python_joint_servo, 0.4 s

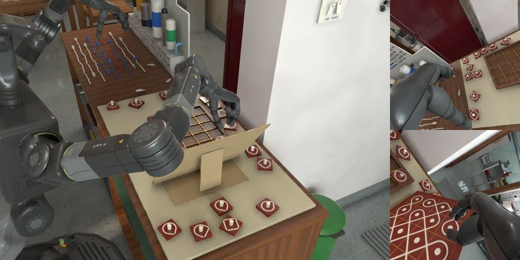R joints 140 53 -118 99 79 -79 40, 548 -345 270, -5 -31 -95, 100 -7 -3, 23, tips 14 28 125, 23 65 126, 7 66 126, -10 41 66, -22 39 60. L joints 118 38 -56 98 80 -115 54, 468 186 413, 0 0 -100, -100 0 0, 96, tips 15 12 123, 21 -106 124, 4 -106 125, -13 -107 122, -28 -104 102. Torso joints 204. Base. Camera -90 -966 926, 51 61 -61, 77 -63 1
right.servo_j([2.452, 0.922, -2.058, 1.720, 1.380, -1.386, 0.700])
right.gripper.move(0.023)
right.move_thumb(0.014, 0.028, 0.125)
right.move_index(0.023, 0.065, 0.126)
right.move_middle(0.007, 0.066, 0.126)
right.move_ring(-0.010, 0.041, 0.066)
right.move_little(-0.022, 0.039, 0.060)
left.servo_j([2.063, 0.665, -0.969, 1.714, 1.390, -2.010, 0.940])
left.gripper.move(0.096)
left.move_thumb(0.015, 0.012, 0.123)
left.move_index(0.021, -0.106, 0.124)
left.move_middle(0.004, -0.106, 0.125)
left.move_ring(-0.013, -0.107, 0.122)
left.move_little(-0.028, -0.104, 0.102)
torso.move(0.204)
base.move(0.000, 0.000, 0.000)

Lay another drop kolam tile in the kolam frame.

right.servo_j([2.467, 1.114, -2.062, 1.576, 1.428, -1.232, 0.365])
right.gripper.move(0.022)
right.move_thumb(0.015, 0.028, 0.125)
right.move_little(-0.021, 0.039, 0.060)
